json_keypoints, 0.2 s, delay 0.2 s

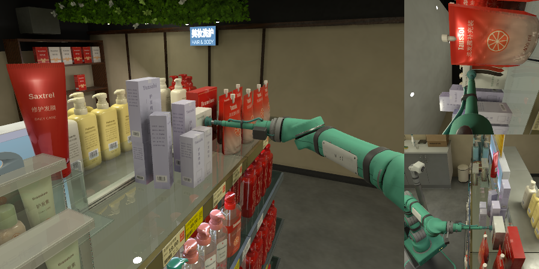R 669 202 1426, 71 71 0, 16 -16 -97, 0. Camera -137 479 1652, 91 -29 -30, -31 -95 -1
{"arm": {"points": [584.6, 117.0, 1426.7, 667.9, 203.5, 1436.0, 671.0, 200.2, 1416.5]}}

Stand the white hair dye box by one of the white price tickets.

{"arm": {"points": [589.5, 122.3, 1429.9, 672.7, 208.8, 1439.7, 675.9, 205.6, 1420.2]}}
